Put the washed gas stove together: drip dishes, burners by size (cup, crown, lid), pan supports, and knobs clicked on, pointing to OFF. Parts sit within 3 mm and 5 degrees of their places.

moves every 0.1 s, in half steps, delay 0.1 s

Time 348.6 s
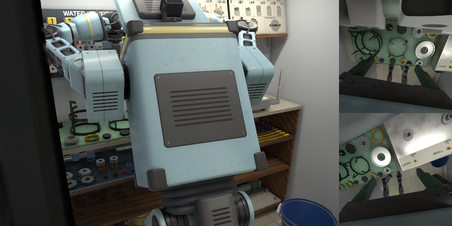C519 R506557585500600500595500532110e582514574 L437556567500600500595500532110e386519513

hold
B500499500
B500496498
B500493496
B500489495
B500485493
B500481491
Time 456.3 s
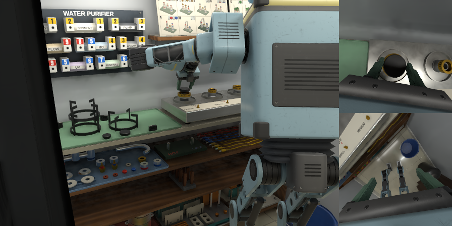C519 R635558574500600500600500497110e709521583 L518589619485586548595500530060e470538541

hold
hold
L500510500
L498520501
L498520501
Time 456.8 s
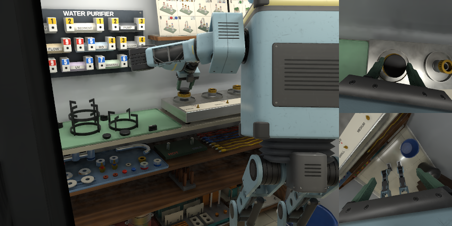C519 R635558574500600500600500497110e709520583 L518590619485586548595500530060e470539541

L500514500
hold
L500502500
hold
hold
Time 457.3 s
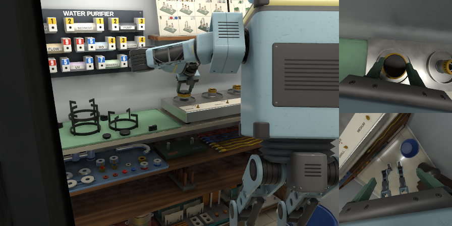C519 R635558574500600500600500497110e709520583 L517593619485586548595500530060e470540541

hold
L500500500
hold
hold
hold
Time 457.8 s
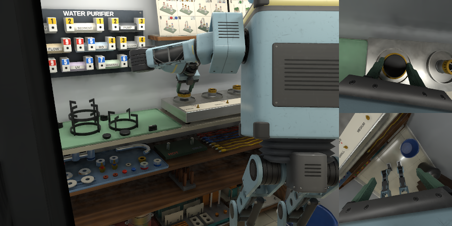C519 R635558574500600500600500497110e709521583 L517593619485586548595500530060e470540541

L500500500500500500512
hold
hold
hold
hold
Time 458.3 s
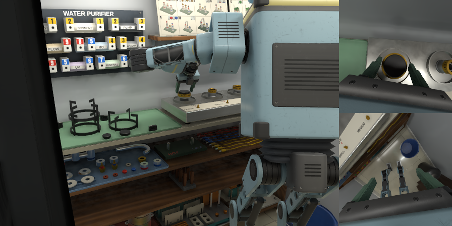C519 R635558574500600500600500497110e709521583 L517593619485586548595500530072e470540541

hold
L493480494500490500500
L483464483500476500500
L465468460500464500500
L450482438500454500500
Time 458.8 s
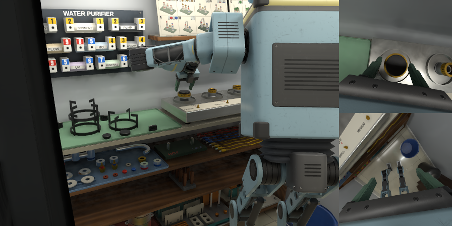C519 R635558574500600500600500497110e709520583 L516589617481586547593500538072e470538540

L435496420500448500500
L426506411499448498500
L424508410497448499500
L426508411498446501496
L430508416498446501500
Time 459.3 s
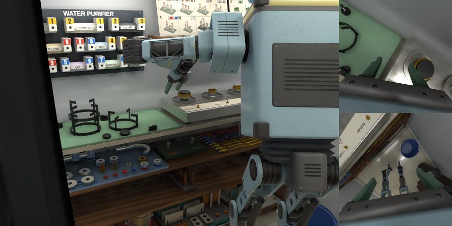C519 R635558574500600500600500497110e709521583 L497588594461587531562499578072e463525523

L435508420498448501496
L436508424500448500500
L436508424500446500497
L436508424498446501500
L437508426498448501500e504464455
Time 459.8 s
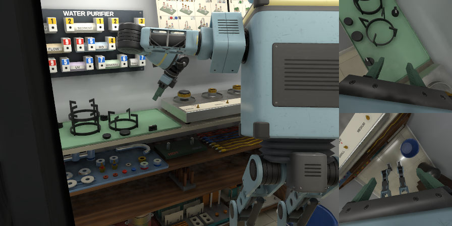C519 R635558574500600500600500497110e709521583 L481589574451587511522499598061e463515512

L434506425500448500500
L433506423499448498500
L431508422497446499500
L432510426498446501500
L440520433500448500500
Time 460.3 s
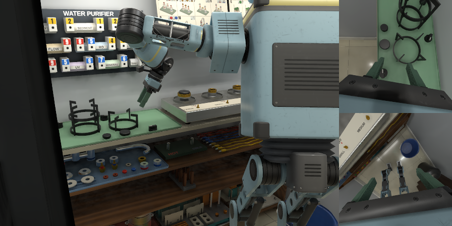C519 R635558574500600500600500497110e709521583 L463591553453587486472500596061e465504500

L446534439500450500500e502500489
L458554452500460500500e495516504
L469570465500472500500e492526518
L483570479500484500500
L494560490500492500500
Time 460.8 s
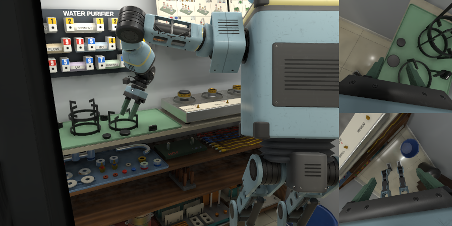C519 R635558574500600500600500497110e709520583 L450603539462587468436500577061e465504499

L499538498
L500520500
L500508500500500500500
hold
hold
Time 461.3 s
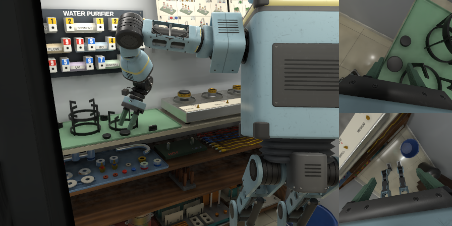C519 R635558574500600500600500497110e709521583 L449612537463587467433500574061e464509503

hold
hold
L497510497
L493520494499500503500
L494522496
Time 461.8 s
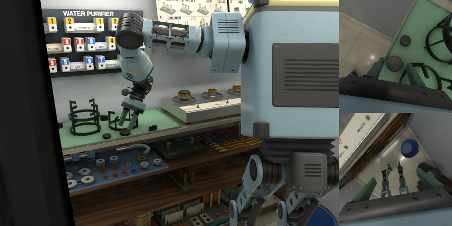C519 R635558574500600500600500497110e709521583 L448614537463587467433500574061e464510504

L497518499
L499514498
L500508500
L500504500
hold
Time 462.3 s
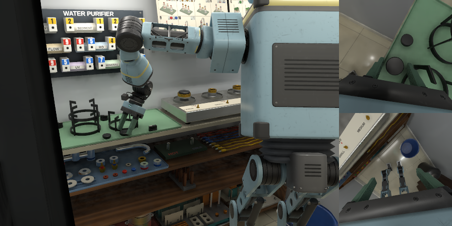C519 R635558574500600500600500497110e709521583 L448618536462586466433500574061e463512506

hold
L500500500500500500480
hold
hold
hold
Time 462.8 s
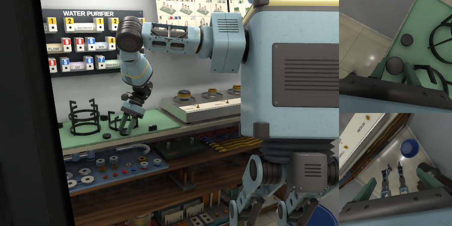C519 R635558574500600500600500497110e709521583 L448618536462586466433500574048e463512506

hold
L500500500500500500492
hold
hold
L501472502500502500500
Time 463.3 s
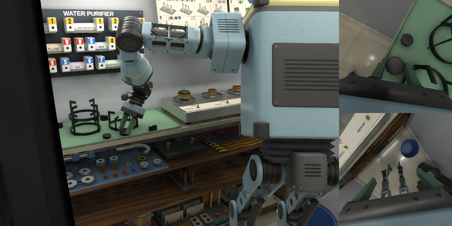C519 R635558574500600500600500497110e709521583 L448618536462586466433500574048e463512506

L504440505500506500500
L514410514500510500500
L530394527500516500500e514460458
L552396546500528500500e510474466
L569412561500538500500
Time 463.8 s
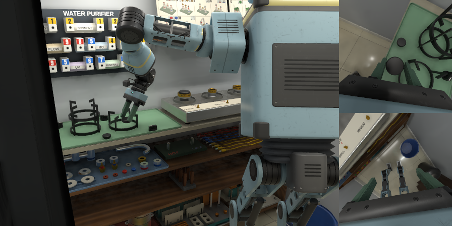C519 R635558574500600500600500497110e709521583 L451600540460586470439500579048e466503499

L583432575500544500500
L592450582500544500500
L598468586500544500500
L600478590500542500500
L600484592500540500500
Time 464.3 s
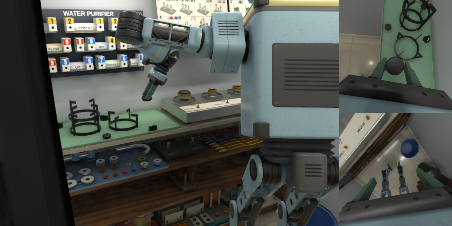C519 R635558574500600500600500497110e709521583 L474583560451586487474499597048e464508505

L601488594500540500500
L599492594500542500500
L598496597500546500500e534588615
L597500600500548500500e544564612
L597506600500548500500e550542607
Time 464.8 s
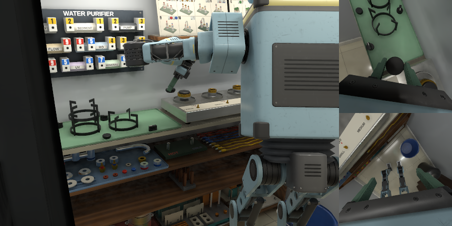C519 R635558574500600500600500497110e709520583 L503580588451587509518500598048e470537541

L596512598502548499500e551518598
L595512600502550499500e552500589
L595512600502550499500e555502581
L598512597502550499500
L603514593500550500500
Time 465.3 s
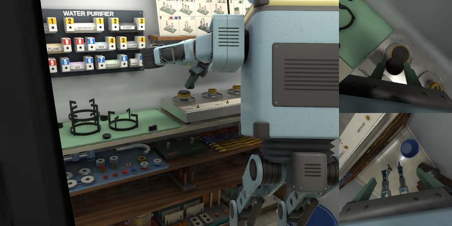C519 R635558574500600500600500497110e709520583 L526583612458586528556500583048e481539561

L607508591501550497500
L609508586501546497500
L612504583501542497500
L614504578500540500500
L615500573500540500500
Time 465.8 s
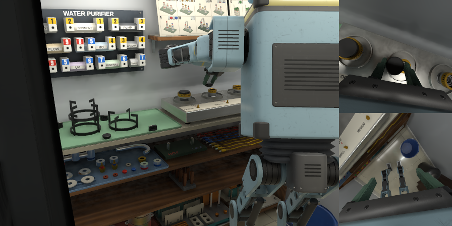C519 R635558574500600500600500497110e709521583 L558585639475586544587500548048e505542582

L620500571501540497500
L619498567501540497500
L620498565501540497500
L612498561501538497500
L582510545499532498500
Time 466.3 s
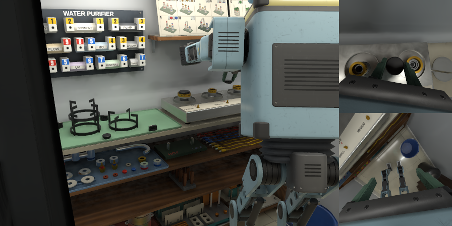C519 R635558574500600500600500497110e709521583 L587585656491586550599501517048e526540590

L552518529499526498500
L522520513501518497500
L506514504501510497500
L498506501
L500502500
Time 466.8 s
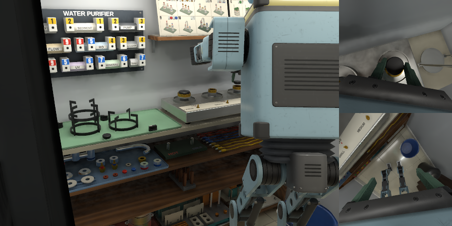C519 R635558574500600500600500497110e709521583 L600588663502586550600500495048e535540592

hold
hold
hold
L502510495
L503518492
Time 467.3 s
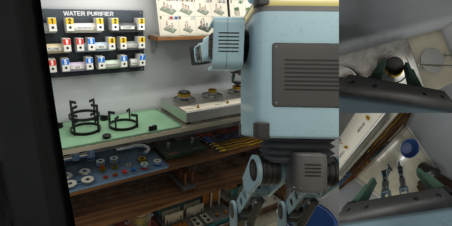C519 R635558574500600500600500497110e709521583 L600588663503586550600500495048e535540592

L503518492
L501514497
L500512500
L500508500
hold
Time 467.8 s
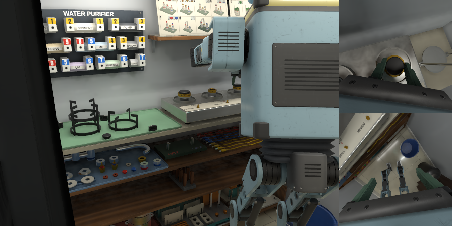C519 R635558574500600500600500497110e709521583 L600593662503586550600500495048e535542592

hold
hold
hold
hold
L500500500
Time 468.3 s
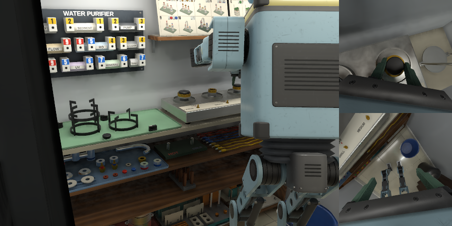C519 R635558574500600500600500497110e709521583 L600593662503586551600500495047e535542592

hold
hold
hold
L500500500500500500512
hold
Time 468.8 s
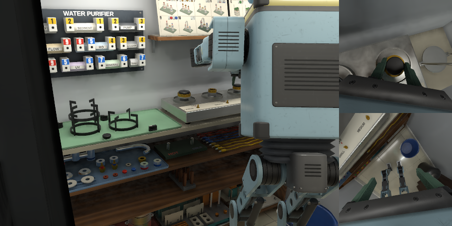C519 R635558574500600500600500497110e709521583 L600593662503586550600500495047e535542592

hold
hold
hold
hold
L490476497500490500500
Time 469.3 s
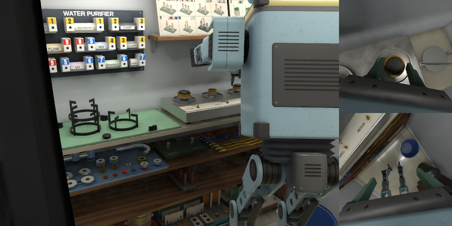C519 R635558574500600500600500497110e709521583 L600593662503586550600500495059e535542592

L476452488500480500500
L441452469500474500500
L405470449498472501500
L384486440498474501500
L378498436500476500500
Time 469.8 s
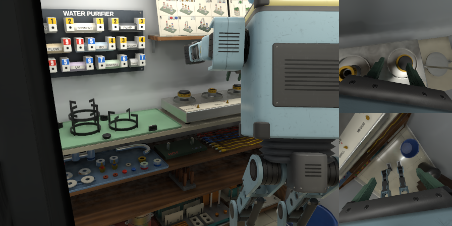C519 R635558574500600500600500497110e709521583 L585583654492586550599500515059e519539589

L379506433500476500500
L379508433498476501500
L381508433498476501500
L381506431498476501500
L382506428498476501500
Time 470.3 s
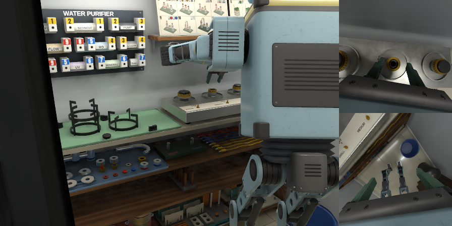C519 R635558574500600500600500497110e709521583 L556584638483586547594500535059e497539577

L381506426498474501497
L384508423500472500500
L385506420500472500500
L387506420498472501500
L391506418498470501495
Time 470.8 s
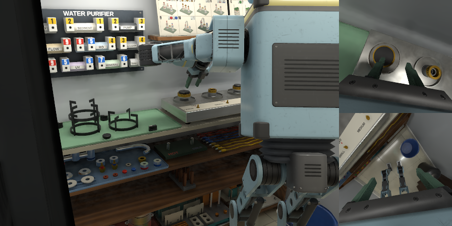C519 R635558574500600500600500497110e709521583 L525586617472586542583499556056e475536553

L390506416498470501500
L391506414500472500500
L395504412500472500500
L394504410498470501496
L396506410498472501500
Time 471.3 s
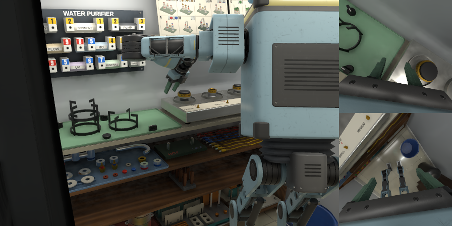C519 R635558574500600500600500497110e709521583 L495587594462586533565499576051e463525523

L397506407500474500500e506440384
L401504406500474500500e516446388
L403504407500476500500e525448398
L402506403498476501500e531450404
L404502402500476500500e537454415
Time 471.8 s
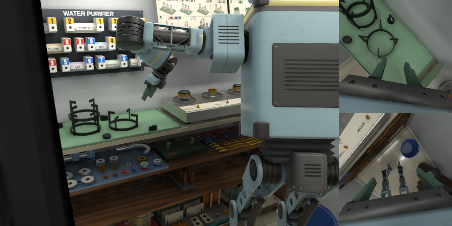C519 R635558574500600500600500497110e709521583 L468588568455587522544500590047e466509492

L405508400500474500500e537462425
L408512403500474500500e535470441
L411524404498472501500e526484457
L414538407498470501500e515498473
L427558423500476500500
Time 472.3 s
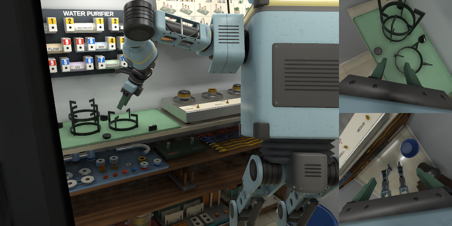C519 R635558574500600500600500497110e709521583 L443592541451587510521500598047e475500474

L444574440500484500500
L467574466501490502500
L485562484501492502500e483536517
L496540495e488528513
L500520500e493514509
